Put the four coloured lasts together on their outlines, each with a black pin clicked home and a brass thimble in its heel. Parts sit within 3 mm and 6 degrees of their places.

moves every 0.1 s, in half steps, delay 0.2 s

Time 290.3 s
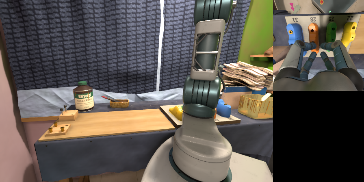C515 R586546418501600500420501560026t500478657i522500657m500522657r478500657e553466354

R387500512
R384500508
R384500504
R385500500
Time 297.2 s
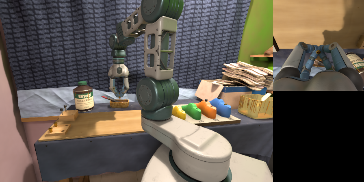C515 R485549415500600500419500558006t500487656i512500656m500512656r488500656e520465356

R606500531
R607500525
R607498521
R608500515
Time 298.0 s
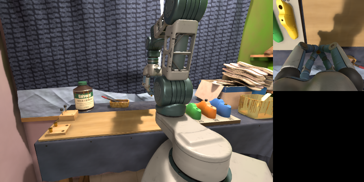C515 R531549423500600500419500558006t500487656i512500656m500512656r488500656e537466354

R610500490
R609500485
R609500481
R608500477
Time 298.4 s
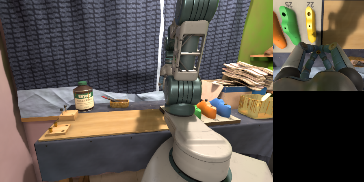C515 R551549421500600500419500558006t500487656i512500656m500512656r488500656e543466352

R608500473
R605500469
R603500465
R601506463
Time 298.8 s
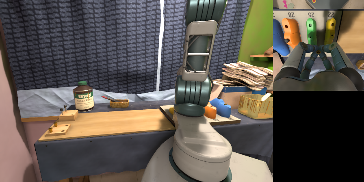C515 R577549415500600500419500558006t500487656i512500656m500512656r488500656e549467350

R597516462
R583526465
R565532471500500500500
R542528479
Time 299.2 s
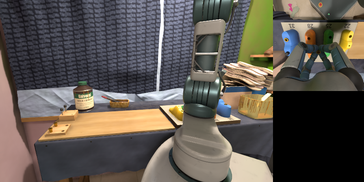C515 R594552408500600500419500558006t500487656i512500656m500512656r488500656e555466351

R525518487
R510508495
hold
hold
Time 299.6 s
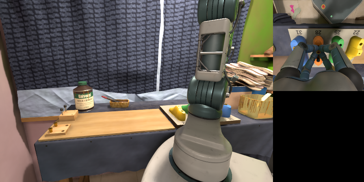C515 R600556405499600500419500558006t500487656i512500656m500512656r488500656e558466352

hold
hold
R498502502500500498500
R498506502
R500508502
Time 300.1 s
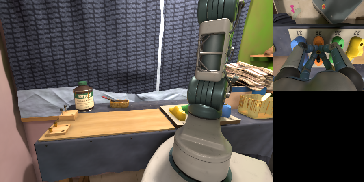C515 R600556405500600500419500558006t500487656i512500656m500512656r488500656e558466352

R500510500t500508496i485499491r514499492
R500512500i485499491r514499492
R500510500i485499491r514499492
R500508500i485499492r514499492
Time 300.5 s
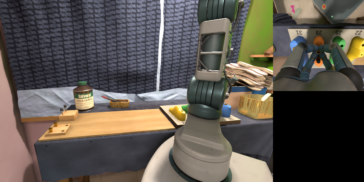C515 R600558405501600500419501558006t500488656i512500656m500512656r488500656e559466353

R500500500i485499492r514499492
Ri485499492r514499492
Ri485499491r514499492
Ri485499491r514499492
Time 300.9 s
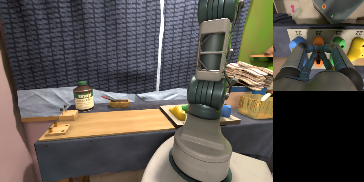C515 R600559405501600500419501558007t500487656i513500656m500513656r487500656e559466353

Ri485499491r514499492
Ri485499491r514499492
Ri486499492m500486492r514499493
Rt500504499i493499497m500493497r507499497
Rt500499500i501500500m500501500r499500500
Rt500498500i502500500m500502500r498500500
Rt500496500i504500500m500504500r496500500
hold
Rt500498500
Rt500498500i503500500m500503500r497500500
Rt500497501i503500501m500503501r497500501
R500496500i503500501m500503501r497500501
R500492500t500498501
R500488500
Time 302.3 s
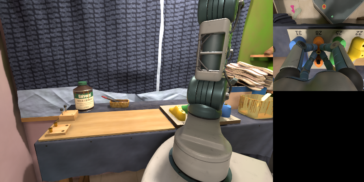C515 R600558405501600500419501558019t500481657i519500657m500519657r481500657e559466353

R500488500m500501500
R500488500r499500500
R500488500500500502500i501500500
R500488500
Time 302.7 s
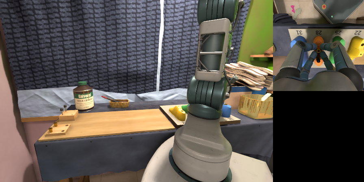C515 R600556405501600500419501558021t500480657i520500657m500520657r481500657e558466352

R500488500i499500500m500499500r501500500
R500488500t500504500i495500500m500496500r504500500
R500488500
R500490500t500504500i495500500m500496500r504500500
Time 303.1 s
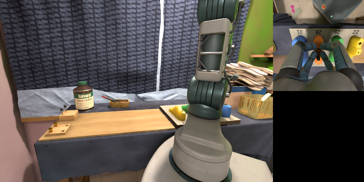C515 R600554405500600500419500558021t500480657i520500657m500520657r480500657e558466351

R500494500t500505500i495500500m500496500r504500500
Ri495500500m500496500r504500500
Rt500505500i495500500m500496500r504500500
R500504500t500505500i495500500m500495500r505500500
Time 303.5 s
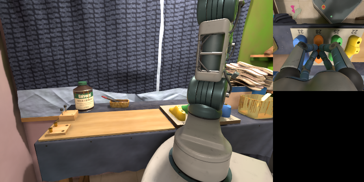C515 R600552405500600500419500558010t500486657i514500657m500515657r485500657e557466351

R500510500t500505500i495500500m500495500r505500500
R500512500t500506500i494500500m500495500r505500500
R500512500i494500499m500494499r506500499
R500512500t500505497i493500496m500494497r506500497
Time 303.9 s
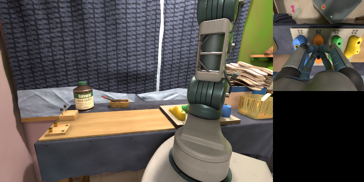C515 R600553405500600500419500558004t500489659i511500659m500512658r488500658e558466351

R500516500t500509495i487500493m500488494r511500494
R500518500m500489494r511500494
R500520500
R500520502r511500495
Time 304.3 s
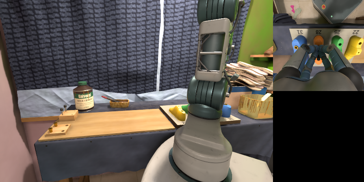C515 R600555405500600500419500558002t500490659i511500659m500511659r489500659e558466352

R500520500m500489495
R500520500
R500520500
R500520502
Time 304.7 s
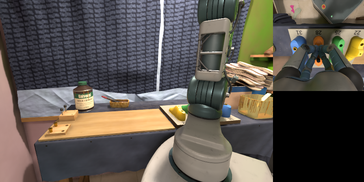C515 R600557405500600500419500558002t500490659i511500659m500511659r489500659e559466353

R500518500m500489494
hold
hold
R498502502t500507496i489500495m500491495r509500495
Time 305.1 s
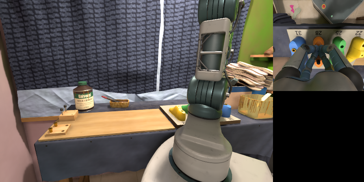C515 R600559405500600500419500558002t500490659i510500659m500511659r489500659e559466353

R494486503t500500498i498500497m500498497r502500497
R481462510t500491498i508500498m500508498r492500498
R462442518t500488499i512500498m500511499r489500499
R437444529m500510500r490500500
R417458537i507500500
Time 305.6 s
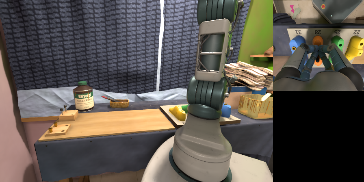C515 R598554406500600500419500558010t500485657i514500658m500514657r486500657e556466351

R402476541
R394488541
R392496540
R389500536
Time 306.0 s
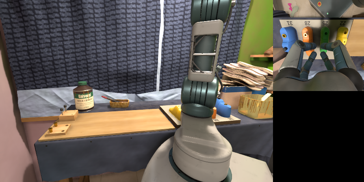C515 R577546415500600500419500558026t500478657i523500657m500522658r478500658e549467350

R389502532
R389500530
R388500528
R386500524
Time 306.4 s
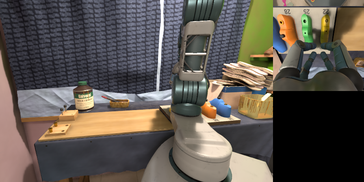C515 R556546421500600500419500558026t500478657i523500657m500522658r478500658e543466352

R385500518
R385500516
R385500512
R384500510
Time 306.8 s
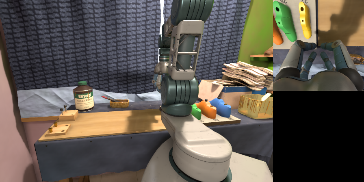C515 R532546426500600500419500558026t500478657i523500657m500522658r478500658e537466356

R386500504
R385500500
R385500496
R387500494
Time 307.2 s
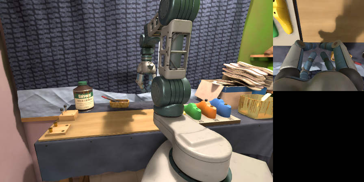C515 R508546427500600500419500558026t500478657i523500657m500522658r478500658e528465361

R386500490
R386500486
R385500482
R387500478
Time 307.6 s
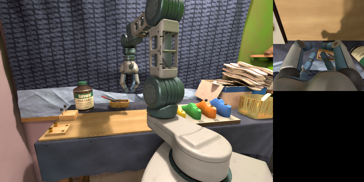C515 R481546425500600500419500558026t500478657i523500657m500522658r478500658e517466365

R389500474
R388500470
R390500467
R390502465
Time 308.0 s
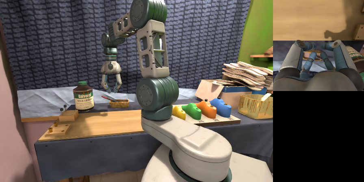C515 R460546421500600500419500558026t500478657i523500657m500522658r478500658e504468367

R391502461
R393500457
R394502453
R396506453500502500500
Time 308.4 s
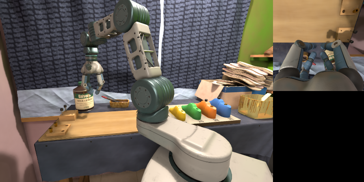C515 R434546412500600500419500558026t500478657i523500657m500522658r478500658e490472368

R402518452
R413534455
R430552463
R449562471
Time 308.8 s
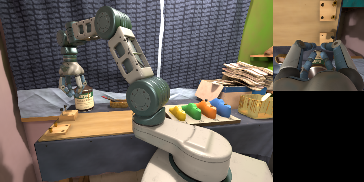C515 R413549402501600500419501559026t500478657i523500657m500522658r478500658e475478366

R470558483
R487548493
R496532498
R498520498
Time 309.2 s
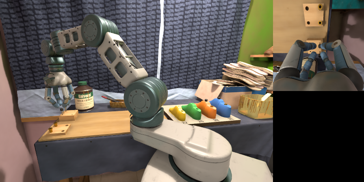C515 R406560398501600500419501559026t500478657i523500657m500522658r478500658e468483365

R500508500
hold
hold
R500500500
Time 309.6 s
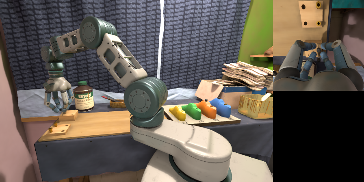C515 R406564397500600500419501559026t500478657i523500657m500522658r478500658e468483366

hold
hold
R500502498502500502500
Rt500505500i496500500m500495500r505500500
R500502496
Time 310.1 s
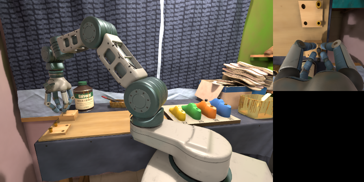C515 R406564398500600500419500559026t500478657i523500657m500522658r478500658e468483365

Rt500505500i496500500m500495500r506500500
Rt500505500i495500500m500494500r506500500
Rt500505500m500494500r506500500
Rt500505500i495500500m500494500r506500500
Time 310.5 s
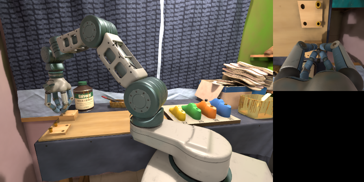C515 R405565397500600501419499559015t500483658i518500657m500517658r484500658e468483365

Rt500500499i495500500m500499499r501500499
Rt500505497i494500497m500492496r507500496
Rt500513493i483500490m500480489r519500489
Rt500520489i474500482m500470481r529500481
Rt500515492i479500487m500476486r524500486
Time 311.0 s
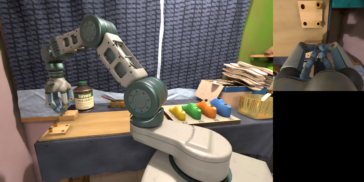C515 R405565397500600501419499559010t500486657i515500658m500515658r486500658e468483365

Rm500476485
hold
hold
R500494500
R500486500
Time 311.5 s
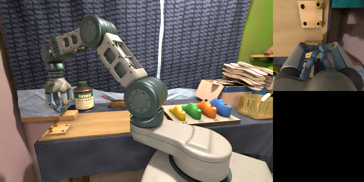C515 R405565397500600501419499559008t500487657i514500657m500513658r487500657e468483365

R500474500
R500464500
R500450500
R502438502
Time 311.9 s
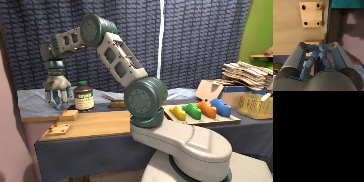C515 R405559397500600501419499559008t500487657i514500657m500513658r487500657e469482365

R511428505
R525428511
R548440521t500517491i476500485m499473483r526500483
R567456529t500515491i478500486m499475484r524500484
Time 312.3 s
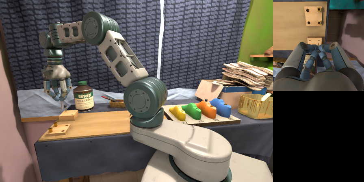C515 R409544399499600501419499559008t500487657i514500657m500513658r487500657e472479364

R588474535t500514492i479500487m499476485r523500485
R600488538m499476485r523500486
R608496537m499476485
R610500535t500516491i476500485m499473483r526500484
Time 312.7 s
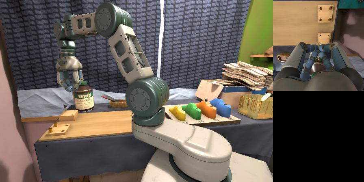C515 R425539405499600501419499559008t500487657i514500657m500513658r487500657e486472364

R610500533t500518489i474500482m499470480r529500481
R610500531t500520488i471500480m499468477r531500478
R612500528m499468477
R611498525m499468477
